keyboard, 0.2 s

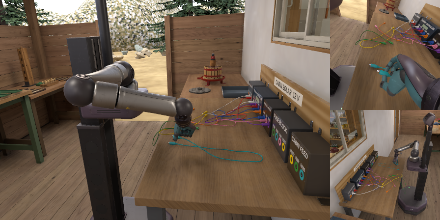R 34 453 939, -29 94 17, 50 0 87, 1, tips 17 34 106, 18 58 107, 7 44 66, -9 40 58, -21 39 53. Base. Camera 1309, -2 32 95, 100 5 0

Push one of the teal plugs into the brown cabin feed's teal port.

> d23 r24 s24 i1 e14 x1 thumb 1 2 -1 index 1 -2 -1 middle 0 0 -1 ring -1 1 -1 little 0 1 -1
